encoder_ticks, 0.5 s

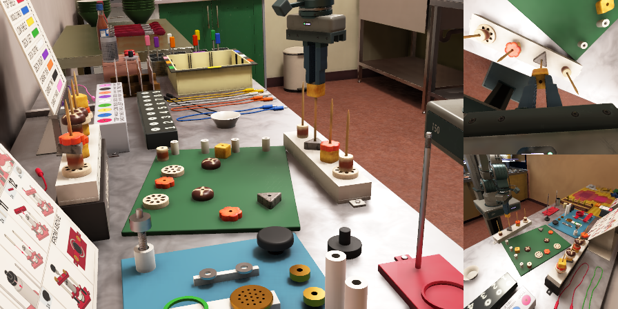R joints 4 10 -5 124 1 46 -46, 435 -57 185, 0 0 -100, 60 -80 0, 13. Torso joints 489. Base. Camera 690 975 422, -7 -93 -35, -99 10 -5
2095,2163,1993,3463,2061,2568,1520,13,489,0,0,2048

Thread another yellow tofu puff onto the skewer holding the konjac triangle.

2100,2206,1995,3488,2067,2501,1512,13,489,0,0,2048
